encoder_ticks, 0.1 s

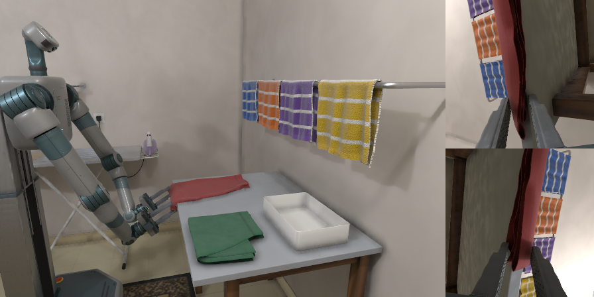R joints 27 0 -107 34 -78 -102 58, 576 -58 772, 87 0 50, -50 0 87, 34. L joints 27 12 -102 45 -83 -101 57, 578 146 777, 87 0 50, 50 0 -87, 30. Torso joints 798. Base. Camera 519 -1347 1392, 24 94 -24, 97 -24 0
2355,2050,835,2429,1163,891,2704,34,2356,2184,885,2561,1104,896,2699,30,798,0,0,2048

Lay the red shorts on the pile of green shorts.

2360,2062,834,2459,1161,890,2686,24,2360,2191,885,2574,1103,897,2691,18,798,0,0,2048
